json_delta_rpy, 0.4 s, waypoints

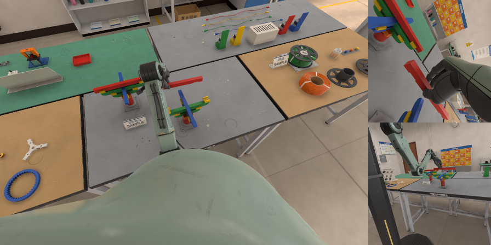R 671 206 239, 23 -36 -90, 85 52 1, 12, tips 20 38 148, 30 70 150, 9 69 150, -13 52 68. Base. Head 10 60. Camera 96 12 870, 49 9 -87, 17 -98 0

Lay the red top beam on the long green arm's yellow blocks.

{"arm": {"position": {"x": -71.8, "y": -54.6, "z": -4.4}, "rotation": {"roll": -0.6, "pitch": 0.3, "yaw": -0.6}, "grip": 0.00, "thumb": {"thumb_x": 2.9, "thumb_y": 28.6, "thumb_z": -11.0}, "index": {"index_x": -2.0, "index_y": -13.5, "index_z": -5.3}, "middle": {"middle_x": -1.3, "middle_y": -13.9, "middle_z": -6.9}, "ring": {"ring_x": 0.0, "ring_y": -0.7, "ring_z": 0.0}}, "base": {"forward": -0.3, "left": 0.0, "turn_left": 0.0}}
